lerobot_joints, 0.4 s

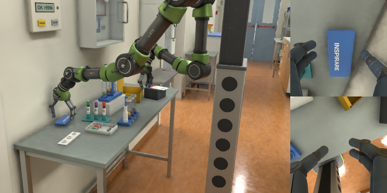R joints 23 -9 119 36 -106 94, 396 -306 141, 3 -13 -99, -31 -94 11, 39, tips 0 -28 145, 12 27 146, -12 27 146. L joints -11 31 50 -17 -44 -153, 699 128 49, 0 1 -100, 99 13 0, 84, tips 0 51 146, 12 -50 147, -12 -50 147. Torso joints 704. Base. Camera -166 1354 593, 31 -91 -28, -94 -33 3
{"right_j1.pos": 23.4, "right_j2.pos": -9.5, "right_j3.pos": 119.4, "right_j4.pos": 35.5, "right_j5.pos": -106.2, "right_j6.pos": 94.4, "right_grip.pos": 31, "right_thumb_x.pos": 0.0, "right_thumb_y.pos": -28.5, "right_thumb_z.pos": 145.2, "right_index_x.pos": 11.5, "right_index_y.pos": 27.3, "right_index_z.pos": 146.3, "right_middle_x.pos": -11.5, "right_middle_y.pos": 27.5, "right_middle_z.pos": 146.4, "left_j1.pos": -10.7, "left_j2.pos": 30.9, "left_j3.pos": 50.3, "left_j4.pos": -17.2, "left_j5.pos": -44.1, "left_j6.pos": -153.4, "left_grip.pos": 66, "left_thumb_x.pos": 0.0, "left_thumb_y.pos": 51.1, "left_thumb_z.pos": 145.8, "left_index_x.pos": 11.5, "left_index_y.pos": -49.9, "left_index_z.pos": 146.9, "left_middle_x.pos": -11.5, "left_middle_y.pos": -49.9, "left_middle_z.pos": 146.9, "t1.pos": 704.1, "forward.pos": 0.0, "left.pos": 0.0, "turn_left.pos": 0.0}

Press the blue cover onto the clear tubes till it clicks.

{"right_j1.pos": 23.4, "right_j2.pos": -9.5, "right_j3.pos": 119.4, "right_j4.pos": 35.5, "right_j5.pos": -106.2, "right_j6.pos": 94.5, "right_grip.pos": 31, "right_thumb_x.pos": 0.0, "right_thumb_y.pos": -27.9, "right_thumb_z.pos": 145.3, "right_index_x.pos": 11.5, "right_index_y.pos": 27.4, "right_index_z.pos": 146.2, "right_middle_x.pos": -11.5, "right_middle_y.pos": 27.4, "right_middle_z.pos": 146.4, "left_j1.pos": -11.2, "left_j2.pos": 32.8, "left_j3.pos": 45.8, "left_j4.pos": -21.1, "left_j5.pos": -42.8, "left_j6.pos": -146.2, "left_grip.pos": 60, "left_thumb_x.pos": 0.0, "left_thumb_y.pos": 47.1, "left_thumb_z.pos": 145.8, "left_index_x.pos": 11.5, "left_index_y.pos": -45.9, "left_index_z.pos": 146.9, "left_middle_x.pos": -11.5, "left_middle_y.pos": -45.9, "left_middle_z.pos": 146.9, "t1.pos": 704.1, "forward.pos": -0.1, "left.pos": -0.1, "turn_left.pos": 0.0}
